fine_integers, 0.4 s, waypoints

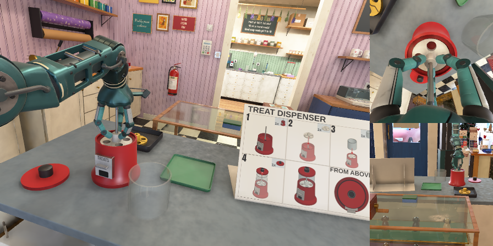R 611 -169 147, 0 0 -100, -100 0 0, 24, tips 0 -22 152, 17 10 151, -17 10 151. Base. Camera 49 -312 410, 93 -10 -35, -6 -99 12
61130,-16866,14691,-22162,22263,-44,2368,0,-2173,15159,1686,973,15124,-1665,961,15131,0,0,0

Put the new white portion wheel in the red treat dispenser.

61156,-16828,19436,-22174,22272,-11,4551,0,-3461,15178,2925,1675,15143,-2876,1647,15167,-15,0,1
